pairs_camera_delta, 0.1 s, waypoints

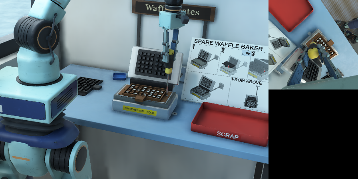R 143 -136 1524, -4 92 38, -71 24 -66, 31. Base. Camera 713, 4 -92 -39

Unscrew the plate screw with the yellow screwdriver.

position x=+0 y=+5 z=-2 rotation rx=+2.2 ry=-50.8 rz=-20.7 grip=-9
